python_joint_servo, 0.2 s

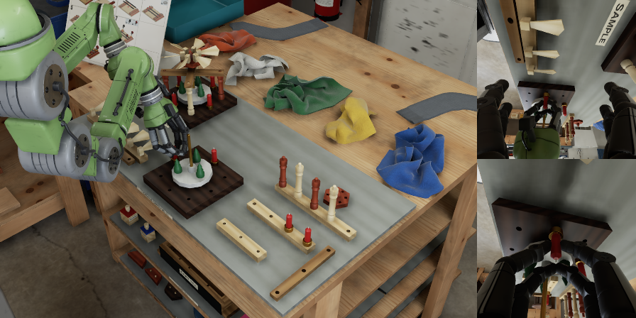R joints -36 14 18 75 90 153 129, 478 -26 948, 10 -41 -90, 97 25 -1, 7, tips 18 -12 146, 18 11 146, -18 4 145, -18 -6 145. L joints 10 -14 60 63 158 140 -48, 492 141 1008, 4 -50 -87, 100 9 0, 126, tips 18 74 147, 18 -74 147, -18 -74 147, -18 74 147. Torso joints 825. Base. Camera -177 -999 1885, 51 57 -64, 73 -68 -2
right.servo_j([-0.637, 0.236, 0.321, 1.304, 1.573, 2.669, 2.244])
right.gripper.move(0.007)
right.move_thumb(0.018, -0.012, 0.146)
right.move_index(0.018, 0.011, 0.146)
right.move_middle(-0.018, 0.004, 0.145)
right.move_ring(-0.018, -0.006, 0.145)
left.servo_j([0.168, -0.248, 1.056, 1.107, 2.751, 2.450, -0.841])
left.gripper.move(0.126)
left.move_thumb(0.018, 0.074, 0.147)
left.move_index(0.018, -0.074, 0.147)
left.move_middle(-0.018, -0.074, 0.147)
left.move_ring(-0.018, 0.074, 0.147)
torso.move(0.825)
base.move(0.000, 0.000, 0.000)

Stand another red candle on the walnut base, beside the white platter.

right.servo_j([-0.637, 0.247, 0.293, 1.307, 1.603, 2.638, 2.276])
right.gripper.move(0.000)
right.move_thumb(0.018, 0.012, 0.132)
right.move_index(0.018, -0.023, 0.124)
right.move_middle(-0.018, -0.030, 0.121)
right.move_ring(-0.018, 0.028, 0.122)
left.servo_j([0.168, -0.247, 1.055, 1.105, 2.752, 2.449, -0.840])
